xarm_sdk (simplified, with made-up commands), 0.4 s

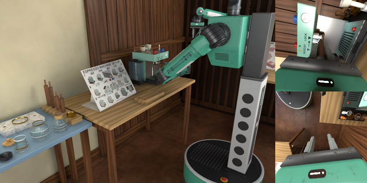R 455 -360 406, 1 0 -100, 96 27 1, 43. L 604 -118 178, 99 -12 0, 0 -1 -100, 24. Base. Camera -387 1460 628, 60 -72 -35, -77 -64 -2
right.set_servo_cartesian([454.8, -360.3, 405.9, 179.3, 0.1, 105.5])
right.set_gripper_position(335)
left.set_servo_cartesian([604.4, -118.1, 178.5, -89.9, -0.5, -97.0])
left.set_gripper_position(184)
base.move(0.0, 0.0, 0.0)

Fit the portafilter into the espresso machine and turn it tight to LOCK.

right.set_servo_cartesian([454.6, -360.5, 405.9, 179.3, 0.0, 105.5])
left.set_servo_cartesian([601.9, -136.7, 179.6, -88.9, -0.7, -88.9])
left.set_gripper_position(0)
base.move(-0.1, -0.1, 0.0)
